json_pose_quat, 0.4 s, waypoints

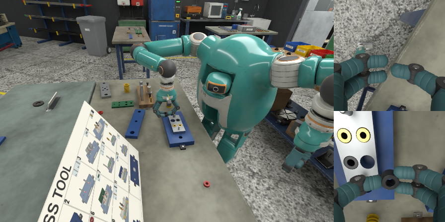R 364 -77 65, 0 0 -100, 91 -42 0, 12, tips 0 -16 128, 12 14 130, -12 13 131. L 312 420 177, 0 0 -100, 100 0 0, 3, tips 0 11 129, 12 -10 131, -12 -10 131. Base. Camera 765 452 553, -50 -65 -57, -81 59 3
{"right": {"position": [0.364, -0.077, 0.065], "rotation": [0.001, 0.842, 0.540, -0.002], "gripper": 0.012, "thumb": [0.000, -0.016, 0.128], "index": [0.012, 0.014, 0.130], "middle": [-0.012, 0.013, 0.131]}, "left": {"position": [0.312, 0.420, 0.177], "rotation": [0.000, 0.708, 0.706, -0.003], "gripper": 0.003, "thumb": [0.000, 0.011, 0.129], "index": [0.012, -0.010, 0.131], "middle": [-0.012, -0.010, 0.131]}, "base": [0.000, 0.000, 0.000]}

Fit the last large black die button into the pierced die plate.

{"right": {"position": [0.337, -0.055, 0.052], "rotation": [-0.001, 0.847, 0.532, -0.002], "gripper": 0.000, "thumb": [0.000, -0.011, 0.127], "index": [0.012, 0.010, 0.128], "middle": [-0.012, 0.008, 0.128]}, "left": {"index": [0.012, -0.009, 0.131]}}
